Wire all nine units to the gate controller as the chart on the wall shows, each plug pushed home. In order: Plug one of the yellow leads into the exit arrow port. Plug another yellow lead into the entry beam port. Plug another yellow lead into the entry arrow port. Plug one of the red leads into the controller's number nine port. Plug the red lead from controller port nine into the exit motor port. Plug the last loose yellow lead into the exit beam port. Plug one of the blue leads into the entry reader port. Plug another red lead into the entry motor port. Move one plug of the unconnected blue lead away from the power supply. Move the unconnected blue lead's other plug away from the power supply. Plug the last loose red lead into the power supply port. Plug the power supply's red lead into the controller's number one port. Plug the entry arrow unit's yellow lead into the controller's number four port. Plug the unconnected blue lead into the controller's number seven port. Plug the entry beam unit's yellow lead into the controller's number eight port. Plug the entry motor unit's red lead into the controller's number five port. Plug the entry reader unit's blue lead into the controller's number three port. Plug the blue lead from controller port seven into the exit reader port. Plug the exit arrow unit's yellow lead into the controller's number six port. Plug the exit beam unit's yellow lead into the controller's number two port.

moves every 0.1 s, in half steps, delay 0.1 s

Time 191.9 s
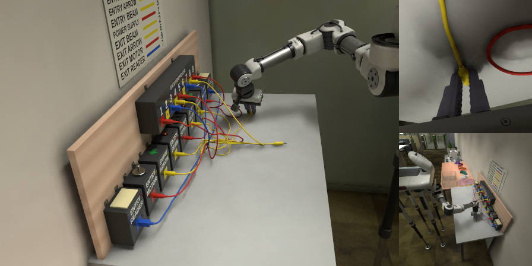C529 R541662587521585548409499542011e614588575

R495456492500496500500
R491426485500482500500
R485406476500466500500e522440492
R472398458500450500500e519434489
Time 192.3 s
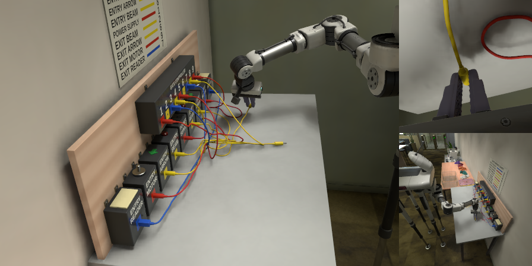C529 R540651584516585549406499534011e616584575

R460404443500440500500e515442488
R452422431500434500500e509458489
R446440425498430499500e505468492
R444452421498430499500
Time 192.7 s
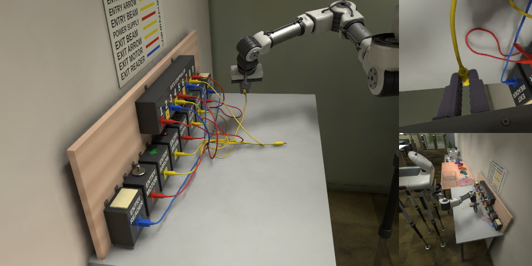C529 R530631570490585552401499483011e619570572

R446454422498430499500
R447458420499430502500e499492497
R447458420499430502500
R444456417500430500500
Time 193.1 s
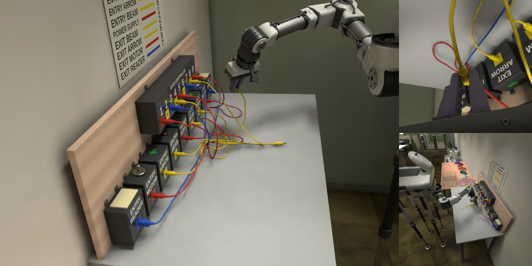C529 R519622553466585541422499437011e618568572

R441456414498430499500
R427460415498430499500e456508495
R413466420498434499500e439508491
R402480442500448500500e425512487
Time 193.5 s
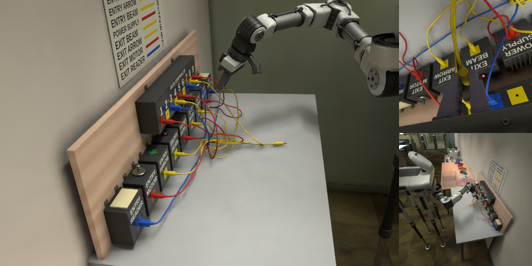C529 R504613535452585520461499408011e609570571

R403494466500462500500e426518486
R421504490500480500500
R447508501
R473506504
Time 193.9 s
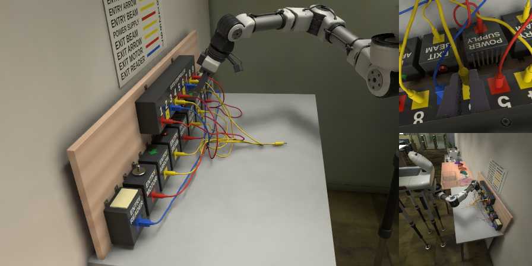C529 R487613531449586511478499402011e596573568

R491504503502500501500
hold
hold
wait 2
R499498502
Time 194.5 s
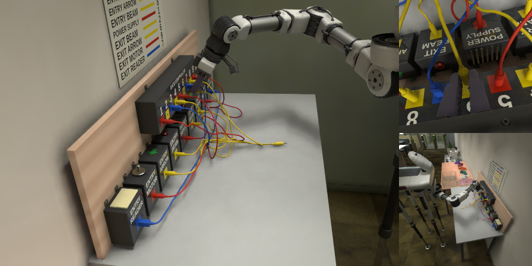C529 R486613531449585511478500402011e595573568

R494498501
R492498502
R491500503
R491500503
